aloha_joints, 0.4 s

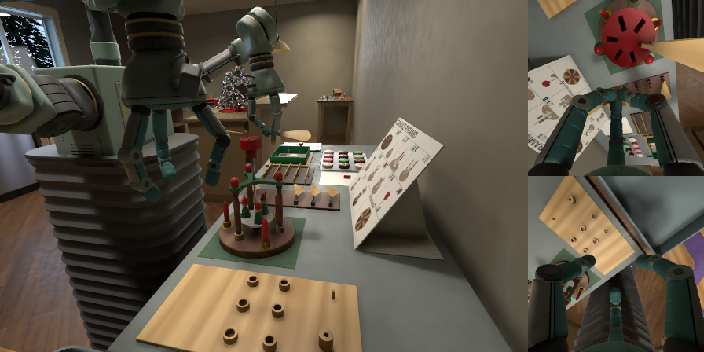R joints 122 64 -103 109 -117 126 -18, 420 -365 286, 1 -2 -100, -95 -32 -1, 67, tips 0 -42 147, 36 21 146, -37 21 147. L joints 117 19 -98 105 -104 100 -119, 457 30 278, 13 -1 -99, -98 -15 -13, 3, tips 0 12 147, 7 -3 146, -8 -4 146. Torso joints 385. Base. Camera 614 -660 401, -24 91 -33, 97 24 -4
[2.039, 0.331, -1.708, 1.825, -1.810, 1.752, -2.079, 0.02, 0.000, 0.012, 0.147, 0.007, -0.003, 0.146, -0.008, -0.004, 0.146, 2.137, 1.118, -1.797, 1.908, -2.047, 2.197, -0.308, 0.47, 0.000, -0.042, 0.147, 0.036, 0.021, 0.146, -0.037, 0.021, 0.147, 0.385, 0.000, 0.000, 0.000]

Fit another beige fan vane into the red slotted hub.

[2.118, 0.250, -1.608, 1.798, -1.749, 1.733, -2.572, 0.00, 0.000, 0.012, 0.147, -0.005, -0.003, 0.140, 0.005, -0.003, 0.140, 2.136, 1.118, -1.797, 1.909, -2.047, 2.195, -0.306, 0.48, 0.000, -0.042, 0.147, 0.037, 0.022, 0.146, -0.037, 0.021, 0.147, 0.385, 0.000, 0.000, 0.000]
